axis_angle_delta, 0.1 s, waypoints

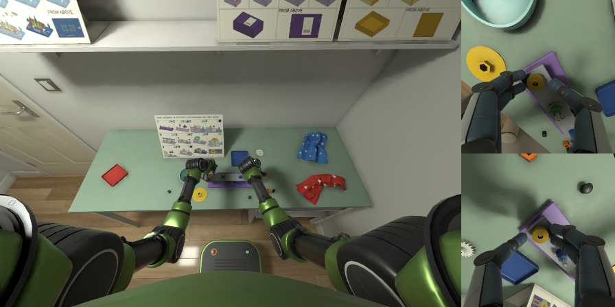R 535 -125 876, 0 0 -100, -80 60 0, 36, tips 0 -26 145, 12 27 146, -12 27 147. L 536 123 875, 0 0 -100, 80 -60 0, 37, tips 0 27 145, 12 -28 147, -12 -27 147. Base. Head 0 57. Camera 104 1 1796, 54 0 -84, 0 -100 0

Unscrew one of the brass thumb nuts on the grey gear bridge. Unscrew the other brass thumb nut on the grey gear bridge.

right position: -0.1 -0.1 0.0; rotation: 0.00 0.00 -1.00 0.9; gripper: 3.9; thumb: 0.0 -0.1 0.0; index: 0.0 0.0 0.1; middle: 0.0 0.1 0.0
left position: -0.1 0.0 0.0; rotation: -0.14 -0.08 -0.99 0.9; gripper: 3.9; thumb: 0.0 0.1 0.0; index: 0.0 0.1 0.0; middle: 0.0 -0.1 0.0
base: 0.0 0.0 0.0
head: -0.3 0.0
